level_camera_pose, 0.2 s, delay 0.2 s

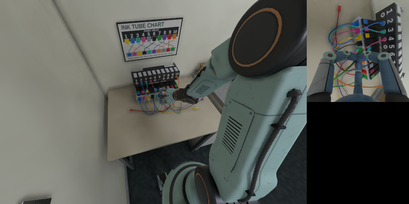R 51 531 468, -51 68 53, 41 -36 84, 1, tips 0 -10 132, 5 3 130, -8 6 132. Base. Head -14 52. Camera 1556, 0 78 62, 100 0 0
R513633367449568553541464584001t500500500i500500500m500500500 B500500500 E500500

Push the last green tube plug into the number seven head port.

R519631383466564568564462567000t500511492i489494491m514491488
